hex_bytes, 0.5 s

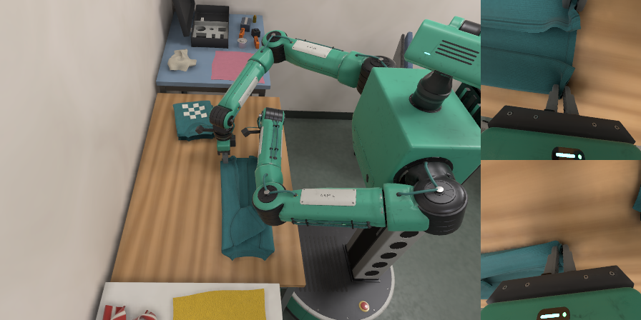R -9 984 841, 9 99 -9, -1 9 100, 10. L 138 983 847, -9 99 -9, 0 9 100, 11. Base. Camera 999, 4 76 65, 100 -5 0

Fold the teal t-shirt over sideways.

8027BD806800800800F078027BA808800800800F03800800800
